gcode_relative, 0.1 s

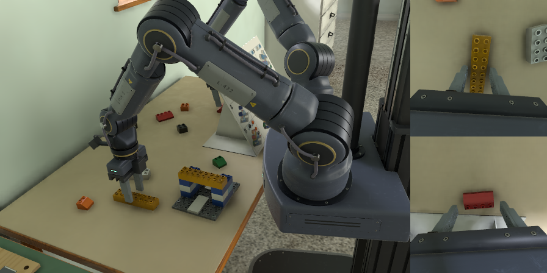R 366 -476 46, -20 2 -98, -12 -99 0, 80. L 517 113 35, 0 0 -100, -24 -97 0, 41. Base. Camera 141 846 639, 20 -85 -49, -98 -18 -7

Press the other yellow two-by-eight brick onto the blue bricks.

T2 G91 G1 X0.2 Y0.1 Z-0.7
